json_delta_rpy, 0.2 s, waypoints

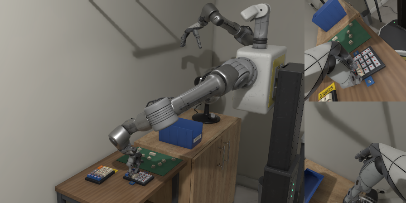R 535 -256 1382, 0 0 -100, 100 -6 0, 104, tips 9 -10 133, 25 112 135, 7 113 135, -11 113 131. L 483 406 846, 0 10 -99, -1 99 10, 10, tips 15 -31 134, 16 -69 135, 7 -47 80, -11 -43 71. Base. Camera -365 1536 1647, 52 -80 -30, -83 -55 1

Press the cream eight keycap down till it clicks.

{"right": {"position": {"x": 0.5, "y": 0.8, "z": 0.1}, "thumb": {"thumb_x": 0.0, "thumb_y": 0.1, "thumb_z": 0.0}, "index": {"index_x": 0.0, "index_y": -0.1, "index_z": 0.0}, "middle": {"middle_x": 0.0, "middle_y": -0.1, "middle_z": 0.0}, "ring": {"ring_x": 0.0, "ring_y": -0.1, "ring_z": 0.0}}, "left": {"position": {"x": -0.4, "y": 0.5, "z": 4.5}, "rotation": {"roll": 0.4, "pitch": 0.1, "yaw": 0.2}, "grip": 0.11, "thumb": {"thumb_x": 0.4, "thumb_y": -0.5, "thumb_z": -0.1}, "index": {"index_x": -0.2, "index_y": -2.3, "index_z": 0.4}, "middle": {"middle_x": -0.1, "middle_y": 0.2, "middle_z": -0.5}, "ring": {"ring_x": 0.0, "ring_y": 0.0, "ring_z": 0.1}}, "base": {"forward": -0.1, "left": 0.0, "turn_left": 0.0}}
